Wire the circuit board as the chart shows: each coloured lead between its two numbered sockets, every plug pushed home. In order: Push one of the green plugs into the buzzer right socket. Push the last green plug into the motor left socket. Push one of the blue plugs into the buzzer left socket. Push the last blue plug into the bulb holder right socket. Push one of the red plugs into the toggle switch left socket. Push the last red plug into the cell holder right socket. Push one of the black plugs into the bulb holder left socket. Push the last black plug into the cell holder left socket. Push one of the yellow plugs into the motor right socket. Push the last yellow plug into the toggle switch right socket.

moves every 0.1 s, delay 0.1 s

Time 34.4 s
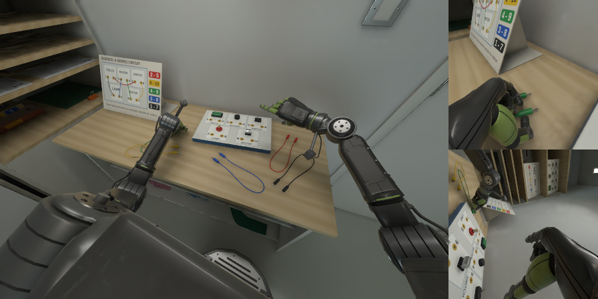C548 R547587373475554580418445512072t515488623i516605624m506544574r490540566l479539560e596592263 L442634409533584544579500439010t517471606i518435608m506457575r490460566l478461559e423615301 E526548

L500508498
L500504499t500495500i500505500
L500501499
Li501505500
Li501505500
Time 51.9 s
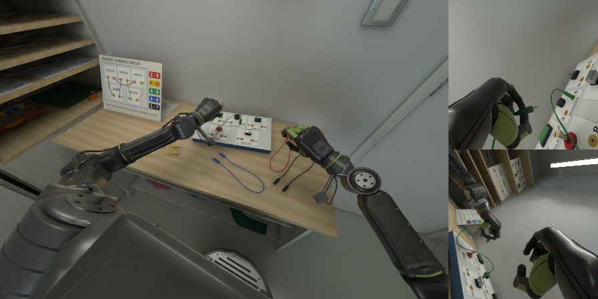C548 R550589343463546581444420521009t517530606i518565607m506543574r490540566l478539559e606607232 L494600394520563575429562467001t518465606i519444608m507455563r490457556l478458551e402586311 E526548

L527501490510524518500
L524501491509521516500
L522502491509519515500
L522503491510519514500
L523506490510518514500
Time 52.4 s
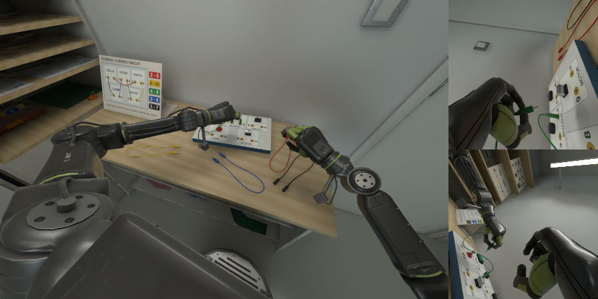C548 R550589343463546581444420521009t517530606i518565607m506543574r490540566l478539559e606607232 L509601389532557576408537510001t518465606i519444608m507455563r490457556l478458551e406568322 E526548

L523509490510518515500
L521515490510518515500t501493497
L517520492510516514500i502508495
L511523494508512511500t501495498i501506496
L506521496505509507500i501506497
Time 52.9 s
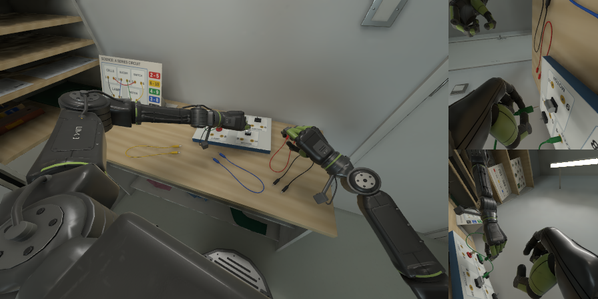C548 R550589343463546581444420521009t517530606i518565607m506543574r490540566l478539559e606607232 L520609385541552575410507544001t518465606i519444608m507455563r490457556l478458551e417554330 E526548

L502516497503505504500t501497499i500504498
L501509497502503503500m500500501r500500501l501500501
Lm500501502
L501499499500500500500
hold
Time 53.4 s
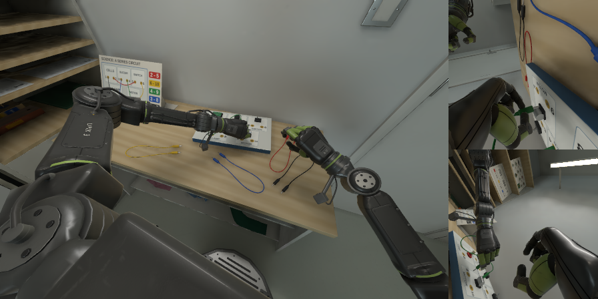C548 R550589343463546581444420521009t517530606i518565607m506543574r490540566l478539559e606607232 L521615384543551574414500550001t518466607i518444608m507455564r490457557l478458552e420554331 E526548

hold
L498504500499500499500
L498509500498500498500
L498509499
L499506499
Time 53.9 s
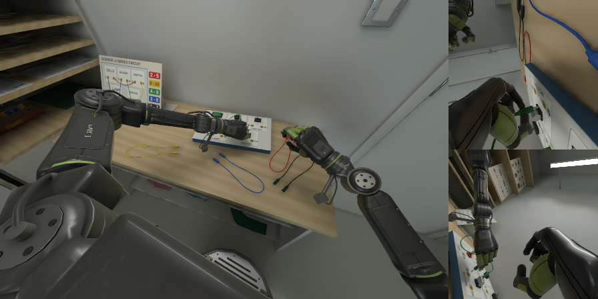C548 R550589343463546581444420521009t517530606i518565607m506543574r490540566l478539559e606607232 L521618384544552573414503550001t518466607i518444608m507456565r490457557l479458552e420557331 E526548

L500504499
L501503499
L501502499
L502501498
hold
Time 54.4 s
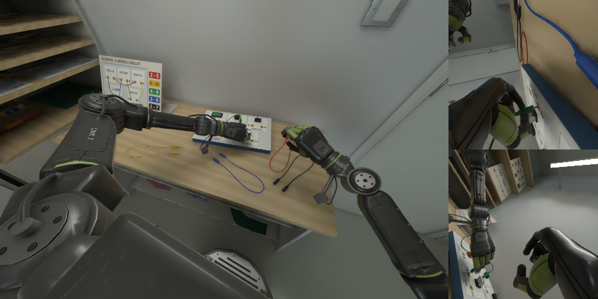C548 R550589343463546581444420521009t517530606i518565607m506543574r490540566l478539559e606607232 L521620384544552573414503550001t518466607i518444608m507456565r490457557l479458552e420559331 E526548

Li501505497r500501501l500501501
Lt501495498r500501500
Li501506496m500499499r500500499l500500499
L500500500t501492497i501508495l500499499
Lt502487494i503513492
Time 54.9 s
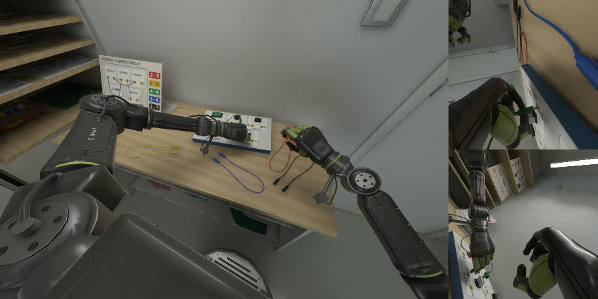C548 R550589343463546581444420521009t517530606i518565607m506543574r490540566l478539559e606607232 L521620384544552573414503550001t518466606i519444608m507455564r490458557l478459552e420559331 E526548

L499501499t503482490i504517488
L499502499
L499503500t503481490m500500499
L500504500
L499505499i504518488
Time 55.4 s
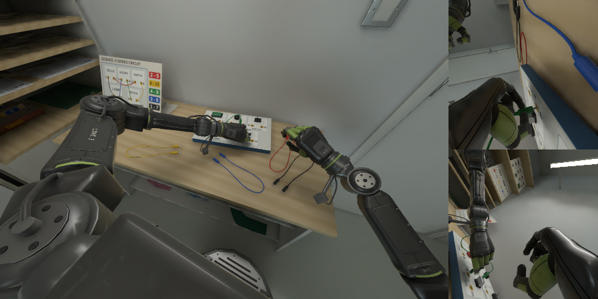C548 R550589343463546581444420521009t517530606i518565607m506543574r490540566l478539559e606607232 L521621384544552573414503550001t518465606i519444608m507455564r490457557l478458551e420560332 E526548

L499505499
L499507499
L499508500
L499509500
L499510500
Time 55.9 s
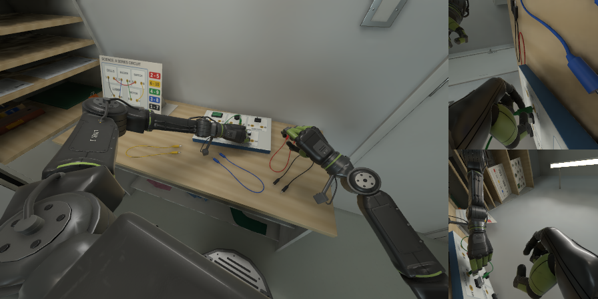C548 R550589343463546581444420521009t517530606i518565607m506543574r490540566l478539559e606607233 L521622385545551573414503550000t517464606i518444608m507455563r490457557l478458551e421562332 E526548

L498511499
L499510499
L498510499
hold
hold
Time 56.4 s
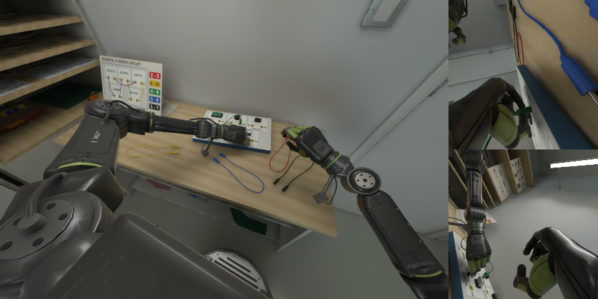C548 R550589343463546581444420521009t517530606i518565607m506543574r490540566l478539559e606607233 L521624385545551573414503550000t516464606i518443609m507455563r490457557l478458551e421563332 E526548

L498510500t504482489r500499499l500500499
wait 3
L499505499
L499501499t504487493i503514491
L499500500t501495498i501505497
Lt500501500i500499500
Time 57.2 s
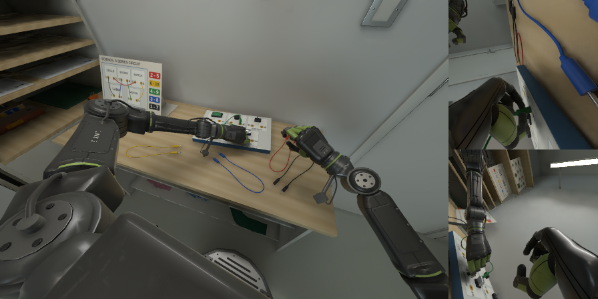C548 R550589343463546581444420521009t517530606i518565607m506543574r490540566l478539559e606607232 L521624384544552573414503550000t515464606i518443609m507455563r490457556l478458550e421562331 E526548

Lt500504500i500497500
Lt500506500i500495500
Lt501511501i499489499m500501505r500502503l501501504
L500498499t501506501i498489499m500501506r500501503l501501503
Lt502503500i499494499m500500506r500502507l501502506
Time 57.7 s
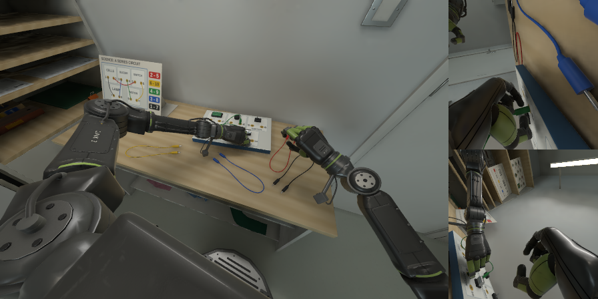C548 R550589343463546581444420521009t517530606i518565607m506543574r490540566l478539559e606607232 L521624384544552573413503550015t516474606i517433608m507456567r490458558l478459553e420562331 E526548

L500496498500500499500i499500500m500500506r500501503l500501502
L498489495i500502500m500500505r500503504l501502503
L496480491499502499500m500501504r500501503l501501503
L498469488498504498500i500501500r500501503
L503461486497505496500r500500502
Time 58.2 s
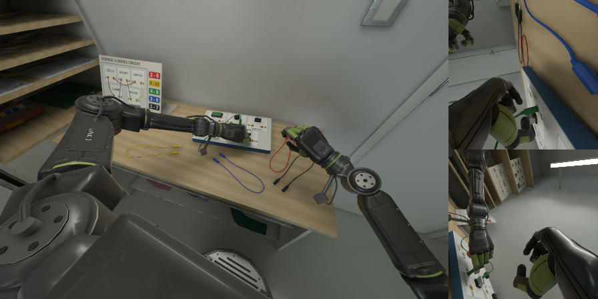C548 R550589343463546581444420521009t517530606i518565607m506543574r490540566l478539559e606607232 L520616381547552571415506553014t517473606i517433608m507457574r490460564l479462558e418556330 E526548

L513458488495508494500r500500502
L524460491492512493500l500499501
L536470493489515492500e536476512
L543481493488517492500e545490514
L547490493488517492500e549507514
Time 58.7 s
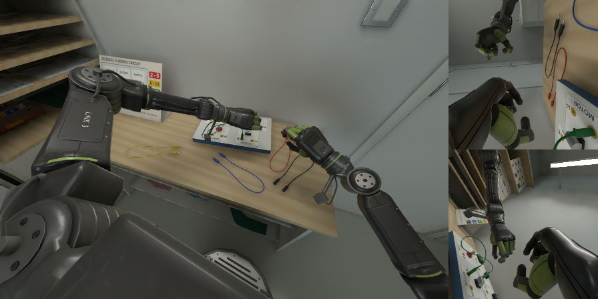C548 R550589343463547581444420521009t517530606i518565607m506543574r490540566l478539559e606607232 L535599376568554549431525568014t517473606i517433608m507457574r490460566l479461559e430544334 E526548

L547495493487516493500e553516512
L543497493488514495500e552518508
L538496493489513497500t500498501e550516503
L530494494491510498500t501496499i501504498r500499499l500500499e543512500
L523494496494507499500t500497500i500503500r500499500l500501500
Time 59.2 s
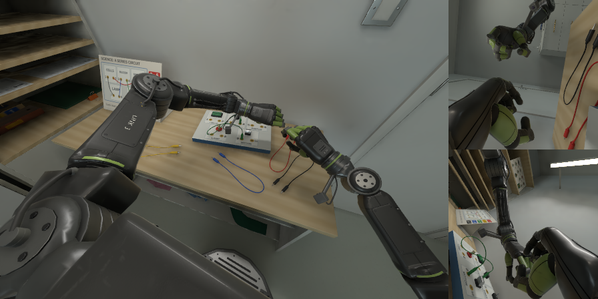C548 R550589343463546581444420521009t517530606i518565607m506543574r490540566l478539559e605607232 L557597371581555518452546575012t517472606i517434608m507457574r490460566l479461559e456551338 E526548

L516495497496505499500t501496498i501505498m500500499r500500499l500500499
L510497497498503499500t500501501i500499501m500500501r500500501l500500501
L504497498499501499500t500497499i500504499m500500499r500500499l501500499
Lt500502501i500498501m500500501r500500501l501500501
L499499499500500500500
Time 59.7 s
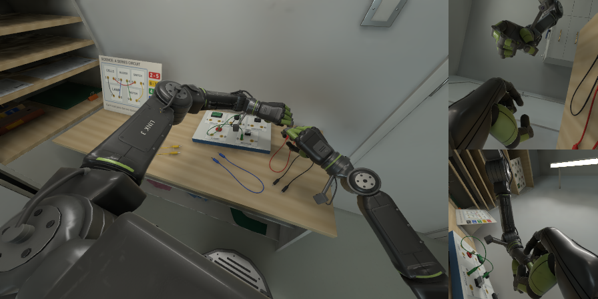C548 R550589342463546581444420521009t517530606i518565607m506543574r490540566l478539559e605607232 L562596370583555511457550576007t518469606i518437607m507457573r490460566l479461559e463554337 E526548

Lt500502501
hold
R499495499 L499495499
R499487499e500490501 L499487499e502490500
R500479499e499482501 L499479499e502481500
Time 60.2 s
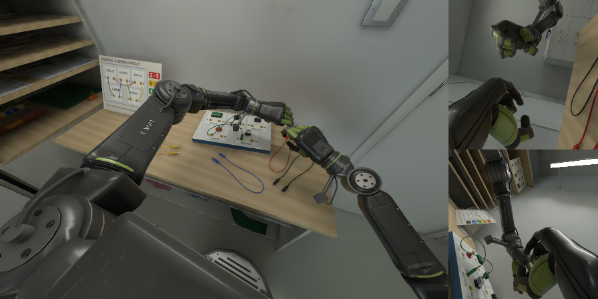C548 R550588342463547580444420521009t517530606i518565607m506543574r490540566l478539559e606606232 L562595370583555511457550575010t518471606i518435607m507457574r490460567l479461560e463553337 E526548

R500473499e500476501 L500473499e502477500
R499473499e502475502 L500472499e501477500
R499475500e501477502 L499474499e501478500
R500479499e499480501 L499479499e502480500
R500479499e499481500 L499479499e502481500
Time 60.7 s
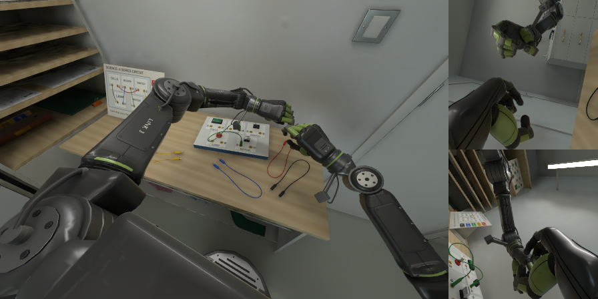C548 R550587343463546581444420521009t517530606i518565607m506543574r490540566l478539559e606605232 L562594370583555511457549576010t518471606i518435607m507457574r490460567l479461560e463552337 E526548

R500479499e499481500 L500479499e502482500
R499479499e499481501 L499479499e502482500
R499479499e499481501 L499480499e502482500
R499481499e497482500 L499481499e503483500
R499488499e495487499 L499488499e504488499
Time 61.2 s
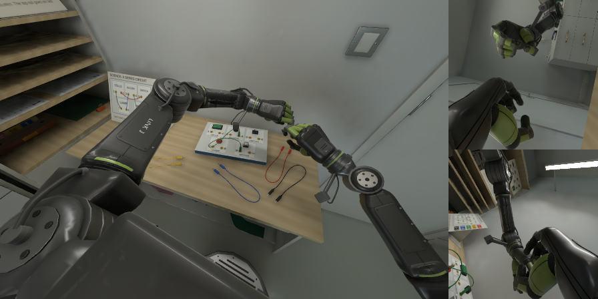C548 R550588342463546581444420521009t517530606i518565607m506543574r490540566l478539559e606606232 L562594370583555511457549576010t518471606i518435607m507457574r490460567l479461560e463553337 E526548

Re496495499 L500495498
hold
hold
hold
hold
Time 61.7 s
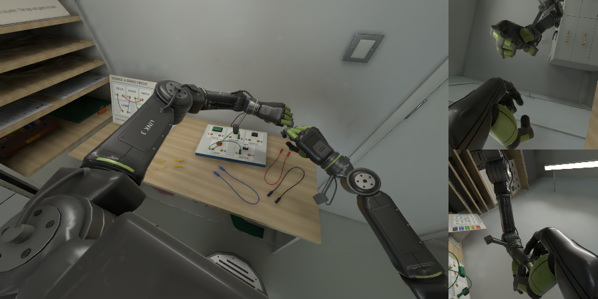C548 R550589342463546581444420521009t517530606i518565607m506543574r490540566l478539559e605607232 L562596370583555511457549576010t518471606i518435607m507457574r490460567l479461560e464553337 E526548

L499498499 B500500502
B500502509
B501504520
B502506532
R497499500500500500500 B502508544
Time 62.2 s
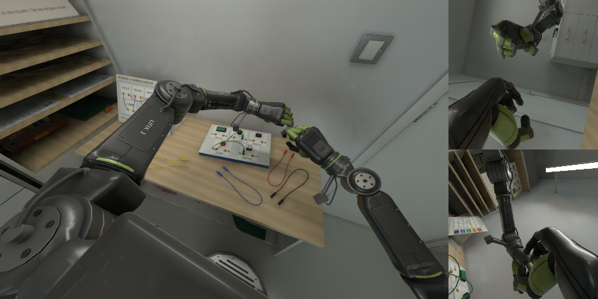C548 R550589343463546581444420521009t517530606i518565607m506543574r490540566l478539559e605607232 L562596370583555511457549576010t518471606i518435607m507457574r490460567l479461560e463553337 E526548

R498499500 B502511554
B503513562
B503514569
B503514574
B503515577
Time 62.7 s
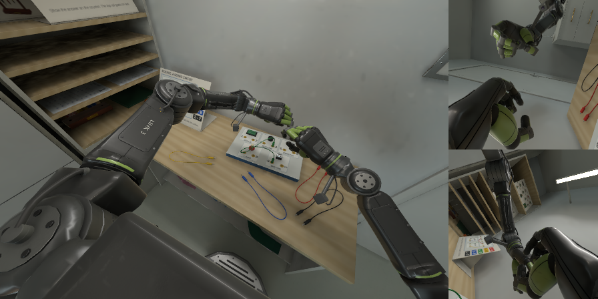C548 R550589342463546581444420521009t517530606i518565607m506543574r490540566l478539559e605607231 L562596370583555511457549576010t518471606i518435607m507457574r490460567l479461560e463553337 E526548

B503515578
B503515578
B503515575
B503514570
B503512564
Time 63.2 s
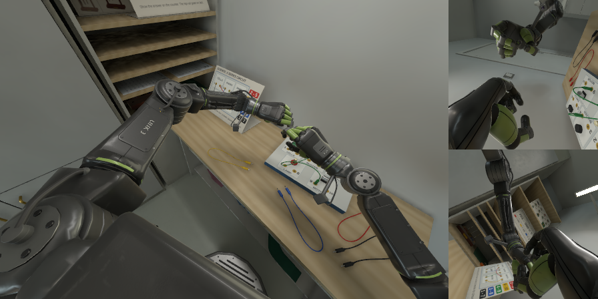C548 R550589342463546581444420521009t517530606i518565607m506543574r490540566l478539559e605607231 L562596370583555511457550576010t518471606i518435607m507457574r490460567l479461560e463553337 E526548

B502511556
B502509546
B502507535
B501504523
B500502511
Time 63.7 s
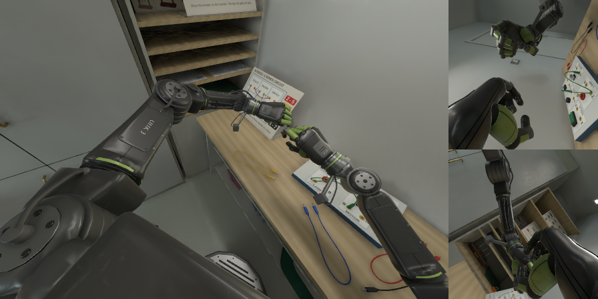C548 R550589342463546581444420521009t517530606i518565607m506543574r490540566l478539559e606607231 L562596370583555511457550576010t518471606i518435607m507457574r490460567l479461560e464553337 E526548

hold
hold
hold
hold
hold
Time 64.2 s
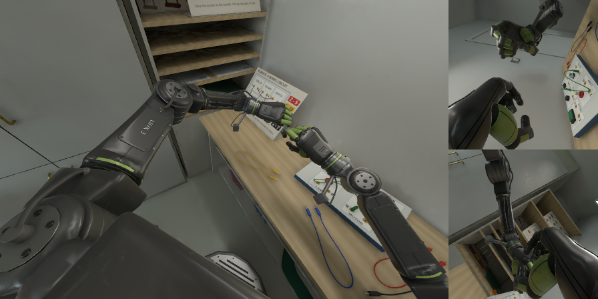C548 R550589342463546581444420521009t517530606i518565607m506543574r490540566l478539559e605607232 L562596370583555511457549576010t518471606i518435607m507457574r490460567l479461560e463553337 E526548

hold
hold
hold
E489500
E465501
E431503
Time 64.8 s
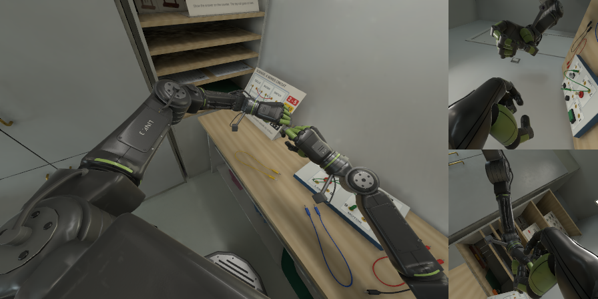C548 R545589345460546579443420518009t517530606i518565607m506543574r490540566l478539559e605607236 L556596373582555515454549574010t518471606i518435607m507457574r490460567l479461560e459553335 E524548

E399504
E374505
E363505
E366505
E384504
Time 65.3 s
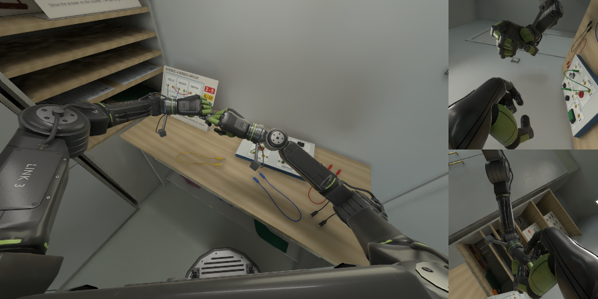C549 R469589350421546540444420481009t517530606i518565607m506543574r490540566l478539559e581607298 L461595379558555560419549532010t518471606i518435607m507457574r490460567l479461560e405553292 E488549

E415503
E451502
hold
hold
hold
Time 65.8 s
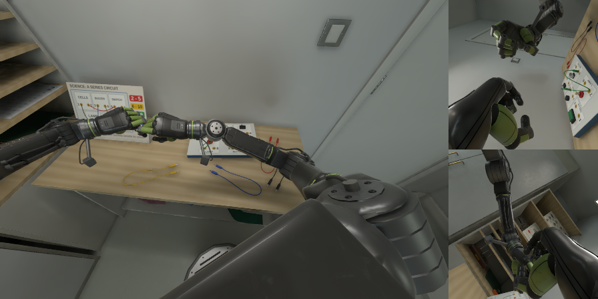C550 R436589336413546515451420466009t517530606i518565607m506543574r490540566l478539559e558606319 L420595362538555575413549507010t518471606i518435607m507457574r490460567l479461560e391553262 E471550

hold
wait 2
R499509498501500495500
R497520496502501488500
R498529496501502483500
R502534496499503479500
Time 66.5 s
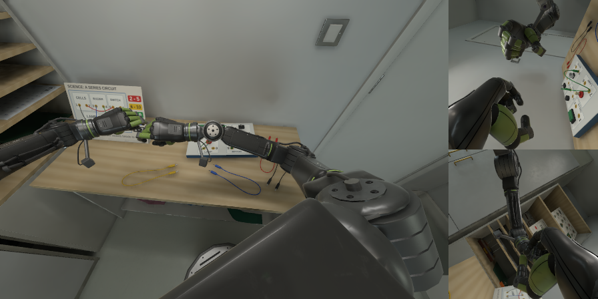C550 R435597335421559517440428465009t517530606i518565607m506543574r490540566l478539559e560599325 L419595362537555575413549507010t518471606i518435607m507457574r490460567l479461560e391553262 E471550

R509538496495506477500e503486509
R515538497490509477500
R521537498485515479500
R526532500483521482500
R529529501481525487500
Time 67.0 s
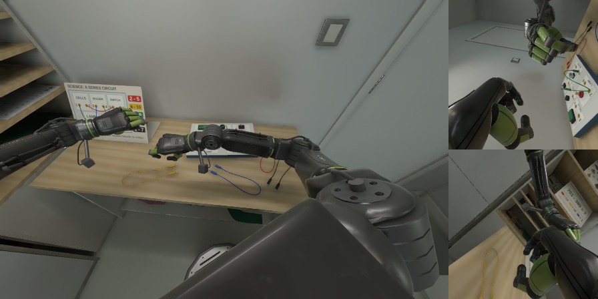C550 R445618335453587515412453494009t517530606i518565607m506543574r490540566l478539559e563600323 L419595362537555575413549507010t518471606i518435607m507457574r490460567l479461560e391553261 E471550

R530524501480528491500
R531515501480531494500
R531506501481534496500
R531503501482536499500
R529504501484536501500
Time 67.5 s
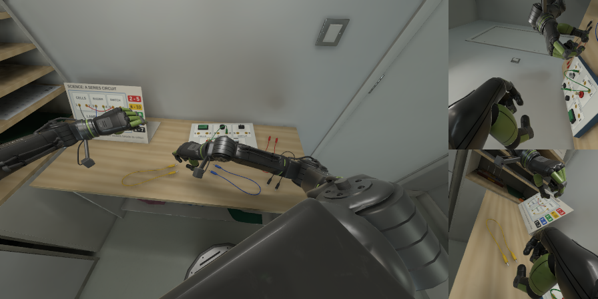C550 R462627336467594504424471559009t517530606i518565607m506543574r490540566l478539559e569611310 L419595362537555575413549507010t518471606i518435607m507457574r490460567l479461560e391553262 E471550

R529510501485536503500
R528515501486536505500
R528518500488536506500
R527519500489537507500
R526520500491536508500
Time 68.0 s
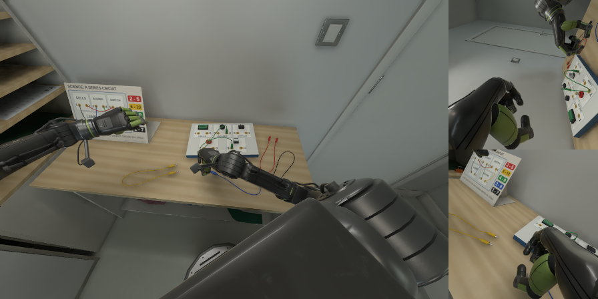C550 R477635337459591505482486597009t517530606i518565607m506543574r490540566l478539559e570623289 L419595362537555575413549507010t518471606i518435607m507457574r490460567l479461560e391553262 E471550

R524521500493535509500
R521523500494533509500
R518523499496529507500e486510462
R513522499498524506500e488507471
R509520499499518505500
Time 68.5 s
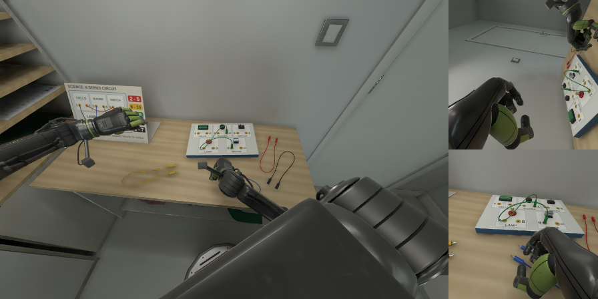C550 R487646338453585522538498592009t517530606i518565607m506543574r490540566l478539559e565630268 L419595362537555575413549507010t518471606i518435607m507457574r490460567l479461560e391553262 E471550

R505516500499512503500
R503510500499507502500
R502505499500504501500
R501501499
hold
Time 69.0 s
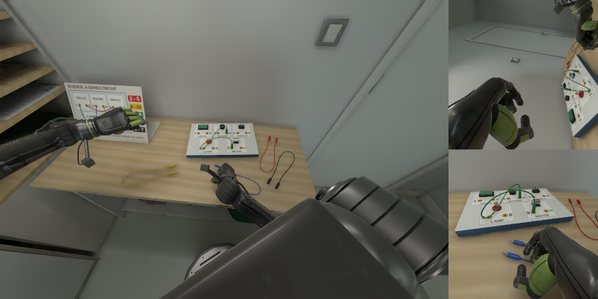C550 R489652338453584527550500587009t517530606i518565607m506543574r490540566l478539559e563631263 L419595362537555575413549507010t518471606i518435607m507457574r490460567l479461560e391553262 E471550

hold
hold
R497503507
R494508515
R493513518
R493515516
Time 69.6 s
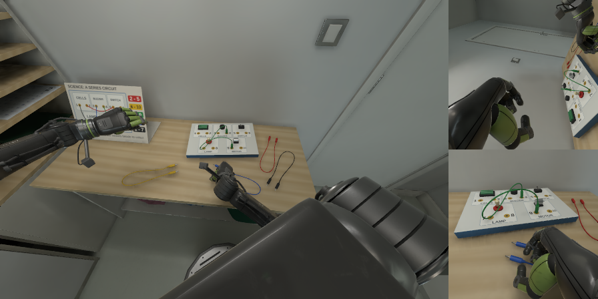C550 R487655344453584527550500587009t517530606i518565607m506543574r490540566l478539559e560631266 L419595362537555575413549507010t518471606i518435607m507457574r490460567l479461560e391553262 E471550

R496516509
R499514503
R501511499
R501508499500500500500t500505500i500496500
hold
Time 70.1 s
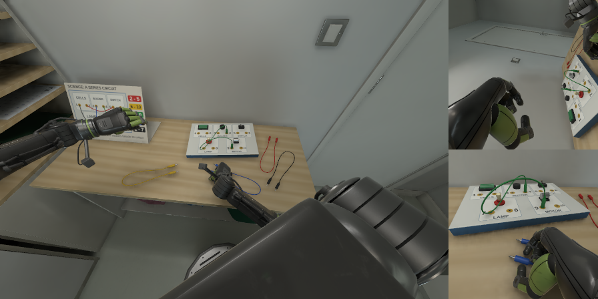C550 R485662346453584527550500587008t517531606i518564607m506543574r490540566l478539559e559631267 L419595362537555575413549507010t518471606i518435607m507457574r490460567l479461560e391553262 E471550

Ri500496500
Ri500495500
hold
Rt500501500i501495500
Rt500499499i500499499
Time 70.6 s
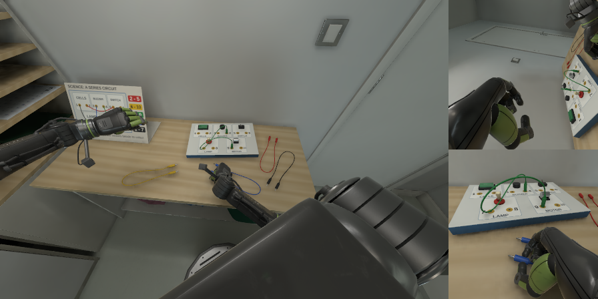C550 R485662347453584527550500587001t518535606i518559608m506543574r490540566l478539559e558631267 L419595362537555575413549507010t518471606i518435607m507457574r490460567l479461560e391553262 E471550

Rt501502498i501497498m500500498r500500498l501500499
Rt501505497i501495497m500500497r500500497l501500497
Rt501506497m500500497
Rt500507498i501494498m500500497r500500497
Ri501494498m500500497r500500497l501500497
